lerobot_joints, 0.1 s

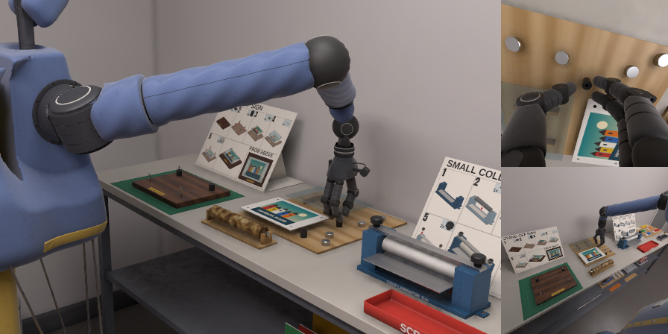R joints 113 44 -128 93 -68 15 -49, 821 -394 51, 0 0 -100, -100 -9 0, 27, tips 0 -26 177, 15 24 178, -15 24 178. Torso joints 693. Camera -678 -1639 766, 64 71 -29, 74 -67 1
{"j1.pos": 112.5, "j2.pos": 44.0, "j3.pos": -127.7, "j4.pos": 92.6, "j5.pos": -67.7, "j6.pos": 15.0, "j7.pos": -48.8, "grip.pos": 18, "thumb_x.pos": 0.0, "thumb_y.pos": -25.7, "thumb_z.pos": 176.7, "index_x.pos": 15.2, "index_y.pos": 24.0, "index_z.pos": 178.3, "middle_x.pos": -15.2, "middle_y.pos": 24.2, "middle_z.pos": 178.1, "t1.pos": 692.8}

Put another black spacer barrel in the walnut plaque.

{"j1.pos": 110.2, "j2.pos": 44.7, "j3.pos": -125.9, "j4.pos": 92.4, "j5.pos": -68.0, "j6.pos": 13.2, "j7.pos": -49.2, "grip.pos": 18, "thumb_x.pos": 0.0, "thumb_y.pos": -26.0, "thumb_z.pos": 176.9, "index_x.pos": 15.2, "index_y.pos": 23.3, "index_z.pos": 178.2, "middle_x.pos": -15.2, "middle_y.pos": 24.7, "middle_z.pos": 178.1, "t1.pos": 693.7}
